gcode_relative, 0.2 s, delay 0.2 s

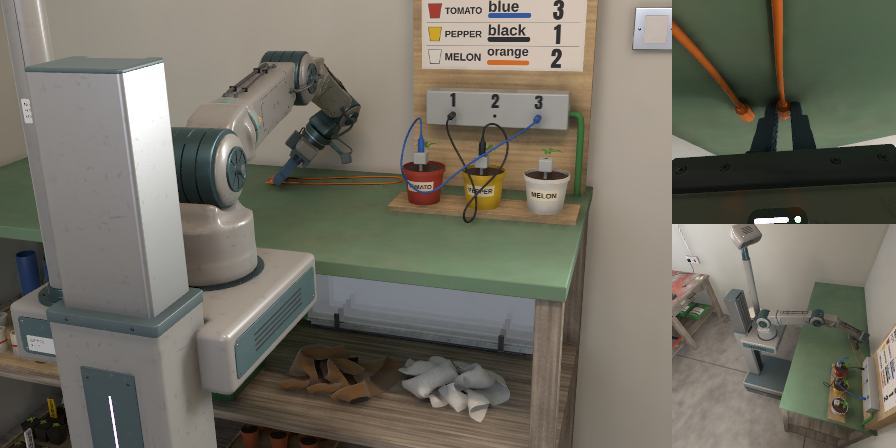R 717 190 17, -22 64 -73, -95 -31 0, 13. Base. Camera -915 -595 540, 88 35 -33, 35 -93 -4

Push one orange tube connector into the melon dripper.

G91 G1 X-2.5 Y-3.0 Z21.8 A-0.3 B-0.4 C0.2 S0.0
